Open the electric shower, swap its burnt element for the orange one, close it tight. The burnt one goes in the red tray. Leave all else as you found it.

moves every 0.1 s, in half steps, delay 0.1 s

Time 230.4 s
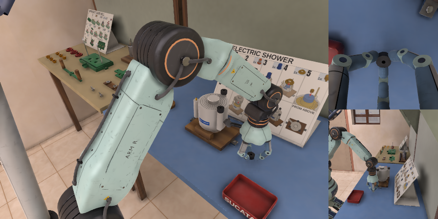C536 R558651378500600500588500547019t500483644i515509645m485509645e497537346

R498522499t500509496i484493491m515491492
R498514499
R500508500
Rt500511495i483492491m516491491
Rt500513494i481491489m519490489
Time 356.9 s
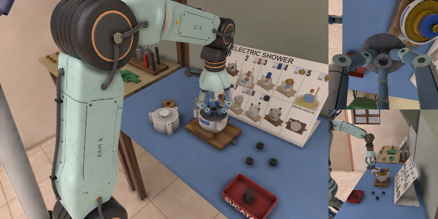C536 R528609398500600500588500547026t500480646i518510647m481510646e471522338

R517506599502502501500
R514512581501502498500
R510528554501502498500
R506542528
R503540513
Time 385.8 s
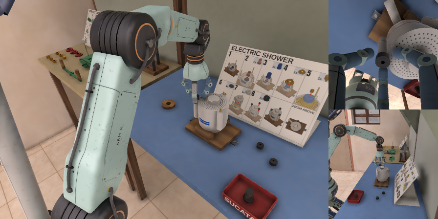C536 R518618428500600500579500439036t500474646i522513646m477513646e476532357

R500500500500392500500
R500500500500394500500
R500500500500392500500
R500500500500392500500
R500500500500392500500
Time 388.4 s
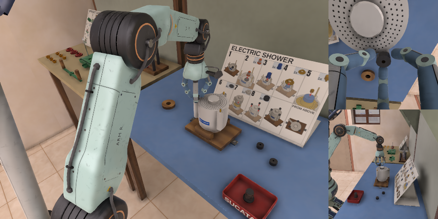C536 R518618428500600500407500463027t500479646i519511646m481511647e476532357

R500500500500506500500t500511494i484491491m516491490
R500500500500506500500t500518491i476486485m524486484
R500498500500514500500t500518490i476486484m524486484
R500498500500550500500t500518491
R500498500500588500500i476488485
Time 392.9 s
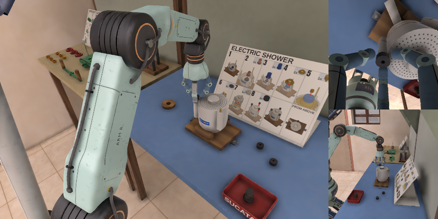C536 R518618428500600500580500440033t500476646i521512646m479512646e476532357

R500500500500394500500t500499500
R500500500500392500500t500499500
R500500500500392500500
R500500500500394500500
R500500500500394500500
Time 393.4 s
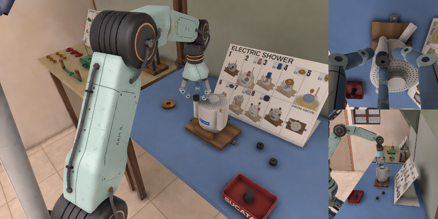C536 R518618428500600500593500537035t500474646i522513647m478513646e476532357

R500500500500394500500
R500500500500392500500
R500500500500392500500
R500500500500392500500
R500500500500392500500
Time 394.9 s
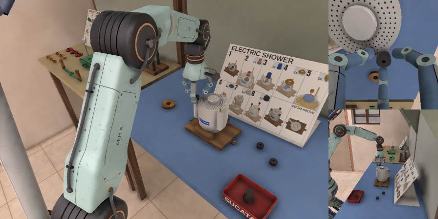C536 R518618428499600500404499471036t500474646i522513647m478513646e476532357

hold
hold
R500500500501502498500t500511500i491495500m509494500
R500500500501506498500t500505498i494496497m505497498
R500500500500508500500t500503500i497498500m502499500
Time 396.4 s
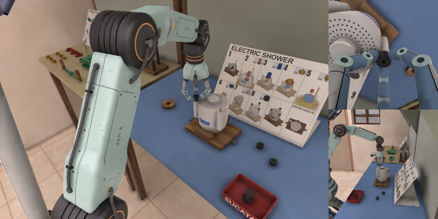C536 R518619428500600500427500568019t500483646i517508646m486509645e476532356

R500498500499608502500i474488484
R499498502499608502500
R499498502500608500500
R500498500500608500500
R502498501500608500500
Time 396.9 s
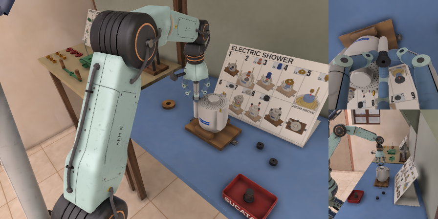C536 R518619428500600500520500598019t500483646i516508646m485509645e476532357

R500498503500606500500
R500498503501606498500
R502498501501610498500
R502498501502608501500
R502498501502608501500
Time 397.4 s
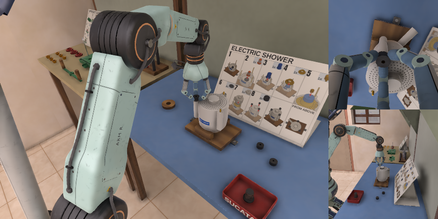C536 R518619428500600500594500533019t500482646i516508646m485509645e476532357

R502498501500608500500
R502498501500606500500
R502498501500608500500
R502498501500606500500
R502498501500608500500i474489484m522485485
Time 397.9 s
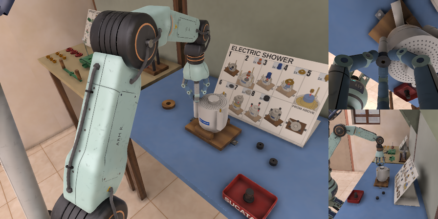C536 R518619428499600500577501437019t500483646i516508646m485509645e476532357

R502498501500608500500
R502498501498608499500
R502498501498608499500
R500498500500600500500
R500498500501562498500
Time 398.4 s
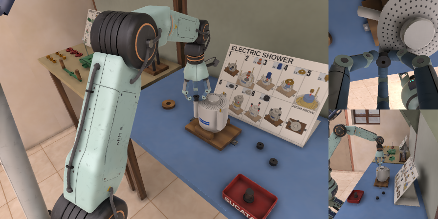C536 R518619428499600500486500401019t500483646i515509646m484509646e476532357

R500498500500520500500
Rt500516492i478489487m520487487
R500498500500500500500t500513493i482491490m516490490
Rt500510495i487493493m512492493
R500500500500496500500t500503499i495498498m504497498
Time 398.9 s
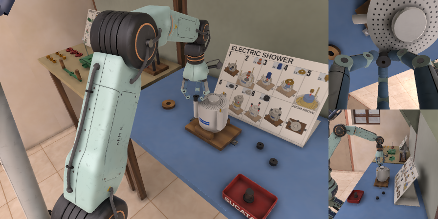C536 R518619428500600500469500405020t500483646i515509646m484509646e476532357

R500500500500492500500t500499500i500501500m499500500
R500500500500490500500t500497500i502501500m498501500
R500500500500484500500t500496500i504502500m497502500
R500500500500450500500t500494500i505503500m495503500
R500500500500412500500
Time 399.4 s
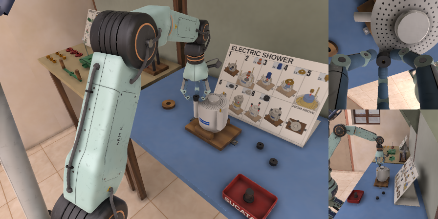C536 R518619428500600500483500402028t500478646i519511646m481511646e476532357

R500500500500396500500i503501500
R500500500500392500500
R500500500501394498500
R500500500501392498500
R500500500500392500500
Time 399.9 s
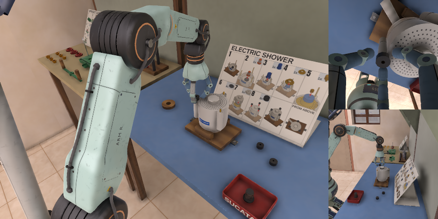C536 R518618428500600500573500431036t500475646i523513646m477513646e476532357

R500500500500394500500
R500500500500392500500
R500500500500390500500
R500500500500394500500
R500500500500392500500
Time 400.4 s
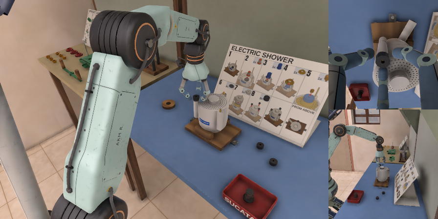C536 R518618428500600501596500527036t500475646i523513646m477513646e476532356

R500500500500392500500
R500500500500392500500
R500500500500392500500
R500500500498394499500
R500500500498392499500
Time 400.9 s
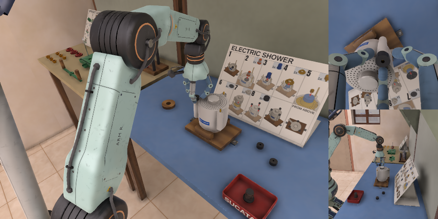C536 R518618428499600500527500596036t500475646i523513646m477513646e476532356

R500500500500394500500
R500500500500394500500
R500500500500392500500
R500500500500392500500
R500500500500392500500
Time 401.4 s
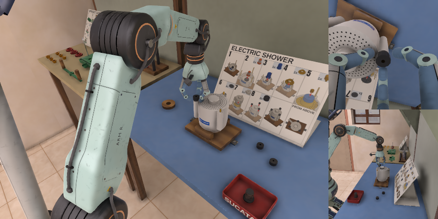C536 R518618428500600500432500573036t500475646i523513646m477513646e476532357

R500500500500394500500
R500500500500392500500
R500500500500392500500
R500500500501400498500
R500500500501438498500
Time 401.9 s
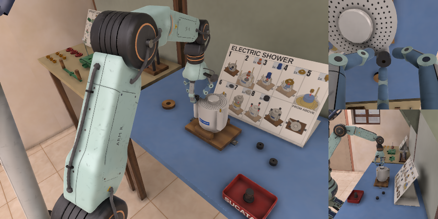C536 R518619428500600500402500480036t500475646i523513646m477513646e476532357

R500500500500480500500
hold
hold
R500500500500504500500t500505500i495497500m505498500
R500500500500506500500t500503500i498499500m502499500
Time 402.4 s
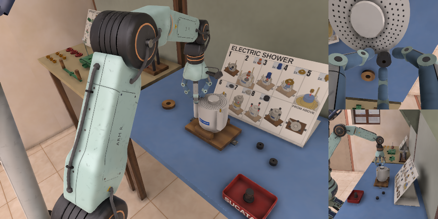C536 R518619428500600500407500463036t500475646i522513646m477513646e476532357

R500500500500506500500t500508498i489494496m510494496
R500500500500506500500t500504500i496498500m504498500
R500500500500508500500t500503501i500500501m502499501
R500500500500514500500t500502499i496498498m503499499
R500500500500550500500t500510495i485492492m514492493
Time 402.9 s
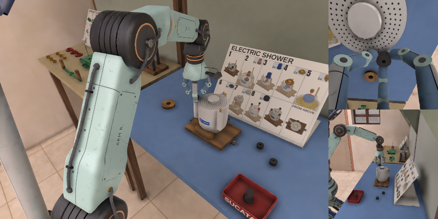C536 R518618428500600500405500470024t500481646i518510647m483510646e476532357

R500500500500588500500t500517490i476487484m522487485
R500500500500604500500t500517490i475487484m522486485
R500498500500608500500i476488485
R500498500500610500500t500516491m520487486
R500498500502610501500i476489485
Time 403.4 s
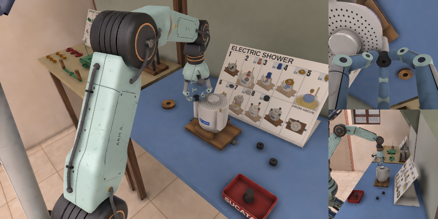C536 R518619428500600500415500553019t500483645i517508645m486509645e476532357

R500498500502608501500
R500498500500606500500
R499498502500608500500
R499498502500610500500
R499498502500610500500i475490485m519486486
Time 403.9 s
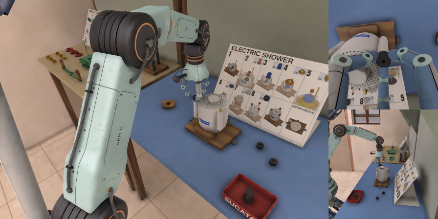C536 R518619428500600500502500600019t500482645i517508645m486509644e476532356

R502498501500608500500
R502498501502608501500
R502498501502604501500
R500498500500588500500i477491486
R500498500500574500500
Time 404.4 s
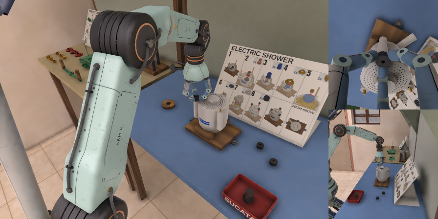C536 R518619428500600500586500552019t500482645i516508645m485508644e476532357

R502498501500566500500
R502498501500564500500t500511495i483494492m514491492
R502498501500562500500t500512494i483494491m515491491
R502498501500562500500t500514493i480493489m517489489
R502498501500564500500t500516492i478491487m520487487
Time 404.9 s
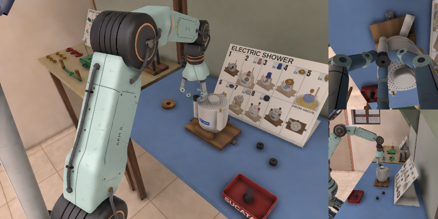C536 R518619428500600500600500492020t500482645i516508645m485509645e476532357

R502498501500564500500t500517491i476491486m521486486
R502498501500564500500
R502498501500560500500m520485486
R502498501501546498500
R502498501501530498500i475494486
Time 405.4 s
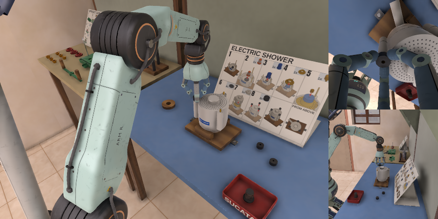C536 R518619428499600500579501439019t500482645i516506645m486511645e476532357

R502498501500524500500i475495486m518482485
R502498501500522500500
R502498501500522500500i474496486m517480485
R500500500500500500500
R500500500500490500500
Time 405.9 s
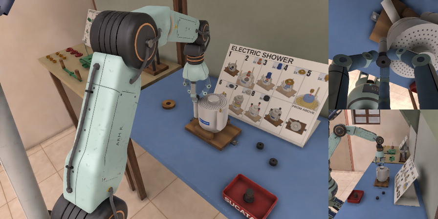C536 R518619428499600500566500425019t500483645i517506645m486511644e476532357

Ri474497486m517480486
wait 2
R500500500500500500500t500515493i477494487m518484487
R500500500500498500500t500507497i489498495m508492495
Rt500499500i500501500m499500500
Rt500497500i502502500m498501500
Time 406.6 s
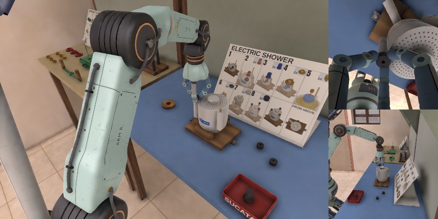C536 R518619428500600500570501429020t500482645i517506645m486511645e476532357

Rt500496500i503502500m496501500
R500500500t500494501i505505501m494502501
R500498500t500494501i505505501m493502501
R500488500i504504501m495501501
R500476500t500497501i502503501
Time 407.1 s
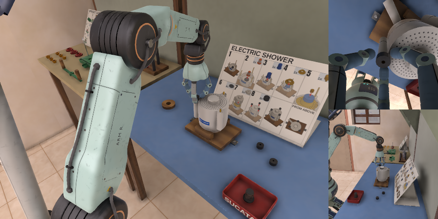C536 R518619428500600500570500428033t500475646i522511646m479513645e476532357

R504460495500498500500m498500501
R510450490500494500500
R526460477500478500500
R544478461500460500500
R563492445500440500500
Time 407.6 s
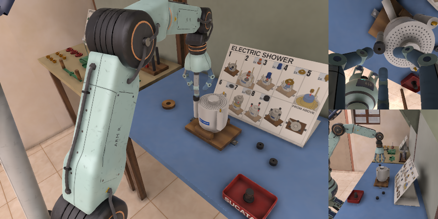C536 R521609426500600501576501434039t500472647i524514647m476514647e476530354

R574498434498426499500
R582500428498420499500
R582502428500418500500
R584510426500416500500
R582524428498418499500
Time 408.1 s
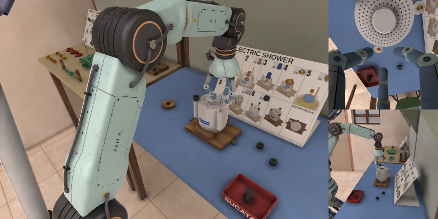C536 R541608408499600501600501497039t500472647i524514647m476514647e481529347

R579544432498418499500
R573562436498416499500
R568572439498416499500
R567578441500416500500
R564582444501418498500
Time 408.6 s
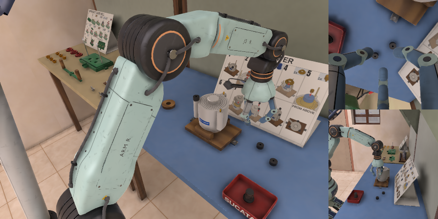C536 R561621389499600500572501569039t500472647i524514647m476514647e492533345

R562584447500418497500
R550584455500420497500
R535580469501428498500
R518562484500446500500
R508540494498466499500
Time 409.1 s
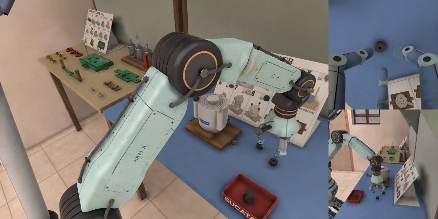C536 R576643376499600501506500600039t500472647i524514647m476514647e505543345

R500518500500484497500
hold
hold
R500500500500500500500
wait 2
R500506500
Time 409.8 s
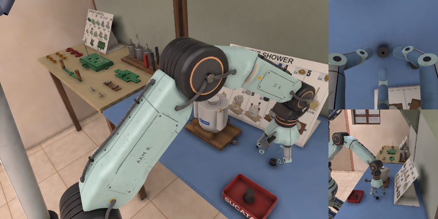C536 R577649375500600500490500599039t500472647i524514647m476514647e507545346

R500514500500502500500
R500524500
R501530498500502500500
R501526498
R500518500
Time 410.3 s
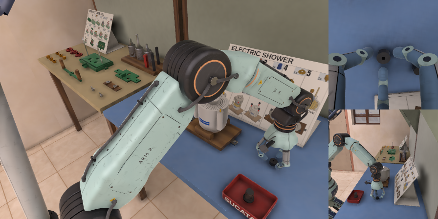C536 R577654375499600500491500600039t500472647i524514647m476514647e509547346

R500510500
hold
hold
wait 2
Rt500511500i491495500m509495500
R502500501500498500500t500512500i490494500m511494500
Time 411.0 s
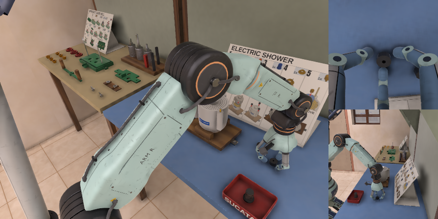C536 R577656375500600500491500600039t500473647i524513647m476514647e509548347

R502500501500496500500t500504499i497498499m503498499
Rt500506497i492495496m508495496
R500500500500498500500t500512494i483491491m516491491
R500500500500498500500t500519491i476487486m524487486
R500500500500498500500m523487486
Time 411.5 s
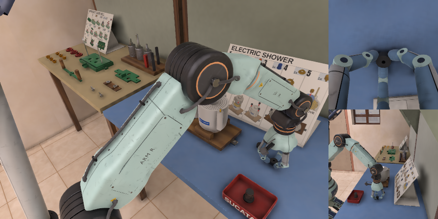C536 R577656375500600500489500599020t500483646i516509646m484509646e509548347

hold
hold
R500486500
R499470502500498500500
R493446505500486500500
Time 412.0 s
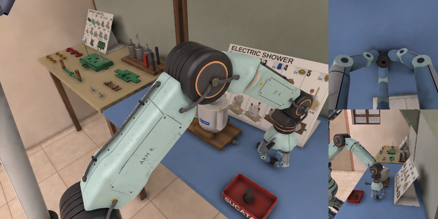C536 R577654375500600500488500599019t500483645i516509645m484509645e509548347

R487426510500470500500
R471412523500446500500
R454408537500422500500
R441414547500412500500
R433416554499406502500
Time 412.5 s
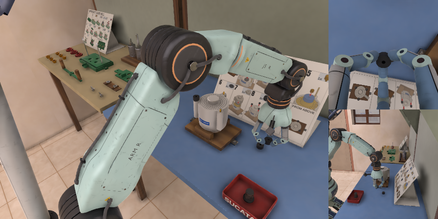C536 R569632381500600500442500582019t500483645i516509645m484509645e499538345

R430422554499406502500
R429422555502404501500
R426428559502404501500
R426438559499406502500
R430456557499408502500
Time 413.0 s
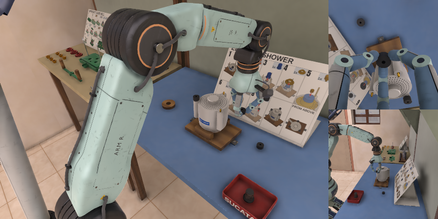C536 R549612397500600500400500505019t500483645i516509645m484509645e485529345

R437480549502416501500
R457506534502436501500
R476528519500462503500
R490536510500482503500
R497530503
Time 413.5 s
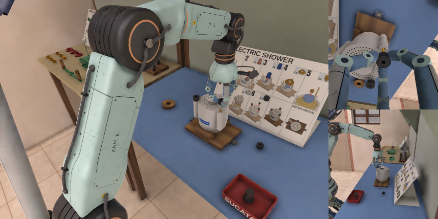C536 R537611407499600500415499448019t500483645i516509645m484509645e479528346

R498516499
hold
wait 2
R500502500
R500504500501500498500
R500506500
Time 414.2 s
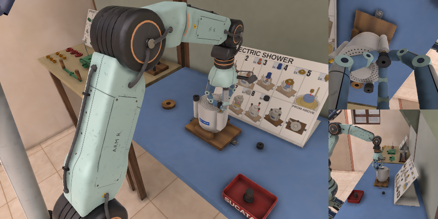C536 R537614407499600500415499447019t500483645i516509645m484509645e480528347

R500506500
R500508500
R500510500
R500510500
R500508500
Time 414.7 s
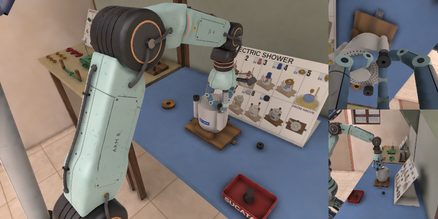C536 R537617407500600501415500447019t500483645i516509645m484509645e480528347

R500506500
R500506500
hold
hold
R500502500500542500500t500518490i477486485m524487485
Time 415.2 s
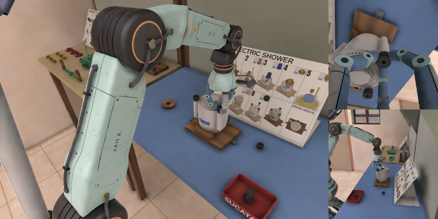C536 R537618407500600501415500447019t500483645i515509645m484509646e480529348

R500502500500586500500
R500502500499602502500t500519490i476486484m524486484
R500502500499602502500i475486484
R500502500500602500500
R500502500500604500500
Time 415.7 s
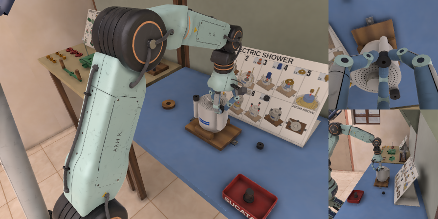C536 R537618407500600500401500514019t500484645i516508645m485509645e480529348

R500502500500602500500
R500502500500600500500
R502502501500602500500
R502502501500602500500
R502502501500602500500
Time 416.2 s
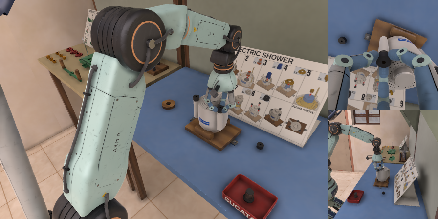C536 R537618407500600500456500590019t500483645i516508645m485509645e480529348

R502502501500602500500i474488484m522484485
R502502501500602500500
R502502501500602500500
R502502501502602501500
R502502501500604500500
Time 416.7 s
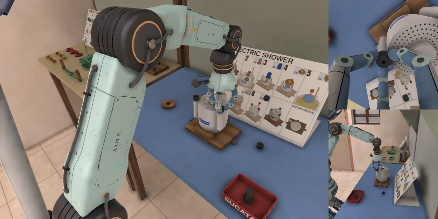C536 R537618407500600500549500587019t500483646i516508645m485509645e480529348

R502502501500602500500
R502502501500602500500
R502502501500600500500
R502502501500602500500
R503502500501600498500
